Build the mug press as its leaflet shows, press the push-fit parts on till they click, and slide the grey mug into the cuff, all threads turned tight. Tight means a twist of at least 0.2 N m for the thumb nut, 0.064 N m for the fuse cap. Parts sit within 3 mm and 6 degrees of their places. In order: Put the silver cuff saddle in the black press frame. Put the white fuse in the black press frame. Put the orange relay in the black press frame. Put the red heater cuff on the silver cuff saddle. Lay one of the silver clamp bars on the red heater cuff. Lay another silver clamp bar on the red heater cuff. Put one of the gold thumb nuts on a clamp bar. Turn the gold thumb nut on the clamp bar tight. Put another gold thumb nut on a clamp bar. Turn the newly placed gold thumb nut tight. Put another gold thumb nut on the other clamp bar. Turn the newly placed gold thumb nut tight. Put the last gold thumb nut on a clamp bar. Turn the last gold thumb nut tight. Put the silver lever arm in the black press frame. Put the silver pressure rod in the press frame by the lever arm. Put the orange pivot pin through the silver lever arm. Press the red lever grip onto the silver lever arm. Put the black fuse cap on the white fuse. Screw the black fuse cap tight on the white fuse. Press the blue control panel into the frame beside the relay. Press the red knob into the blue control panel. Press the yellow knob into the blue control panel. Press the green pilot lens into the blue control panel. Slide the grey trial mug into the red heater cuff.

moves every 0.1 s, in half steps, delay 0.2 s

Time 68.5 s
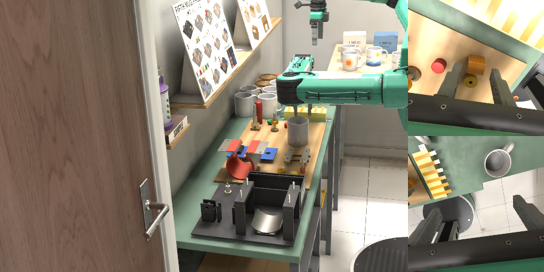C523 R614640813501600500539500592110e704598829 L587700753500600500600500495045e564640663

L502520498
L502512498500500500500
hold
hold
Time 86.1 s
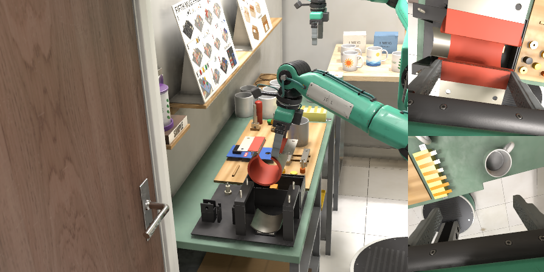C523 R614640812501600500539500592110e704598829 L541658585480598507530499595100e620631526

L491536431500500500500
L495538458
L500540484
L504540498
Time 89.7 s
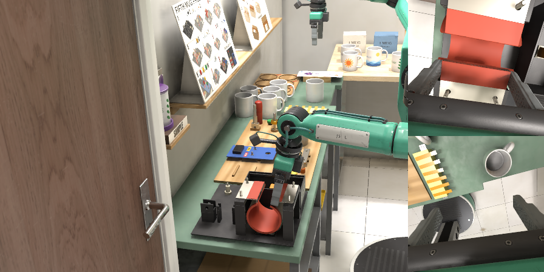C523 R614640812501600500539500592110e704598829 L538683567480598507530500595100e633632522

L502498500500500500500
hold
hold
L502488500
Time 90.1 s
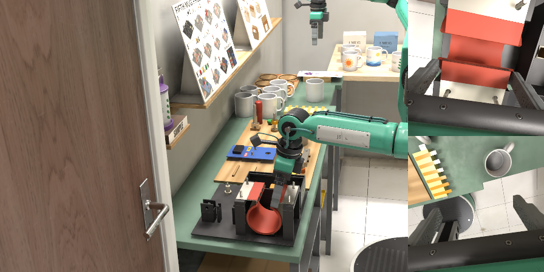C523 R614640812501600500539500592110e704598829 L538683567480598507530500595110e633632522

L502478502
L505468509500502500500e492506503
L507468523500504500460e489508505
L513476553500512498460
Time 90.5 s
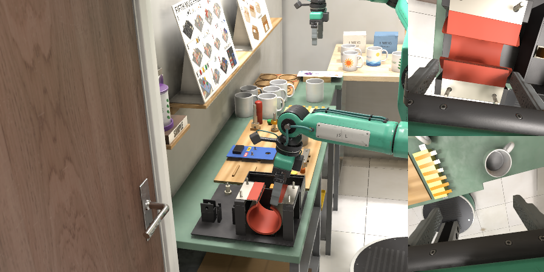C523 R614640812501600500539500592110e704598829 L538681567480598507530500595110e633632522

L518488582500522498460
L525500604498534496460
L526506614495546495469
L526510616495558493500
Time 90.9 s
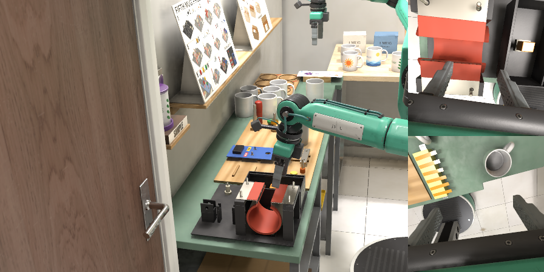C523 R614640812501600500539500592110e704598829 L541677579482598509541500591058e629632523

L526514612495564493500
L528514609495568493500
L527514609493568495500
L527516609493568495500
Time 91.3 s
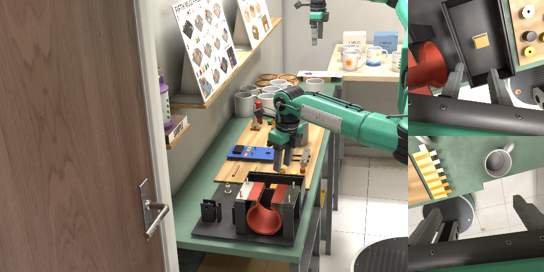C523 R614640812501600500539500592110e704598829 L546680603490599510574501567038e615631527

Re500500500 L527516607494568497500e408496558
L525518608494562497500e407494566
L526522612494556499500e405496576
L526532616494546499500
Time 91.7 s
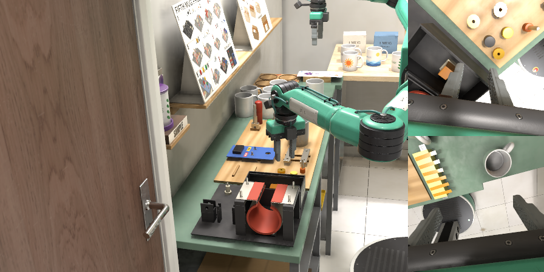C523 R614640812501600500539500592110e704598829 L551683626498600507597500524038e597631537

L525538618496536500500
L525542620498530500500
L527544620498528500500e421512608
L526542618498528500500
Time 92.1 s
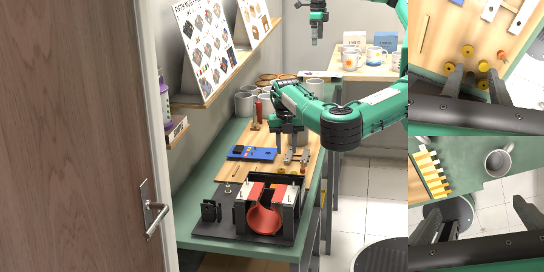C523 R614640813501600500539500592110e704598829 L556690650500600503600500493038e578632555

L523538608498524502500
L520530584498518502500
L513520555500512502500
L505508524500506500500
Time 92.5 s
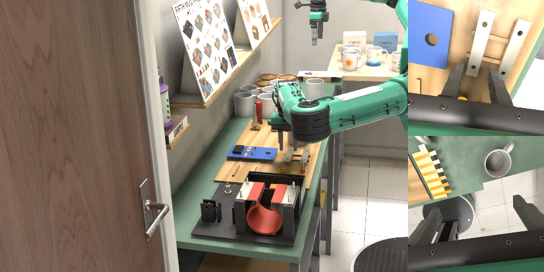C523 R614640813501600500539500592110e704598829 L561699674500600500597500474038e563635578

L503502506
hold
hold
hold
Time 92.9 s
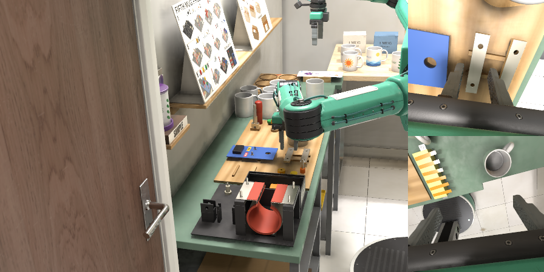C523 R614640813501600500539500592110e704598829 L562701679500600500595500470038e560637586

hold
L500498496
hold
L501500496
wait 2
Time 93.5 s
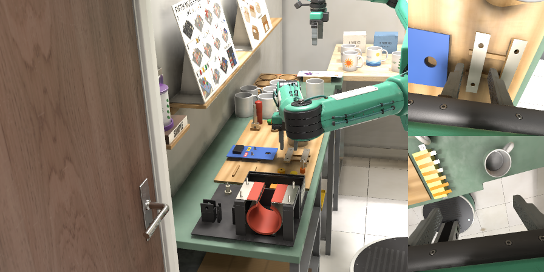C523 R614640813501600500539500592110e704598829 L562701678500600500596500470038e560637586

hold
L502502498
L502508498
L501518496
L501526496
L501524496
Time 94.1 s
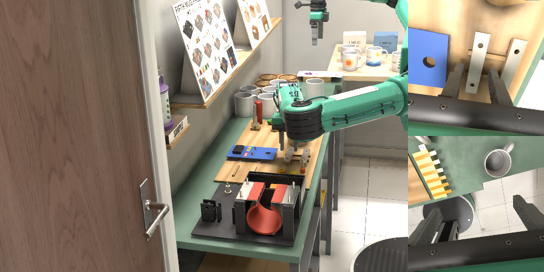C523 R614640813501600500539500592110e704598829 L562702678500600500596500470038e560638586

L502516498
hold
hold
L502498498502500502462
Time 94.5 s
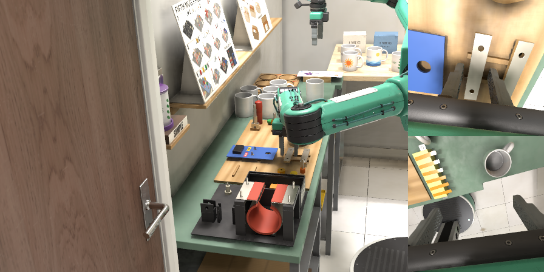C523 R614640813501600500539500592110e704598829 L562707678500600500596500470038e560640586

hold
L502500498500500500500
hold
hold
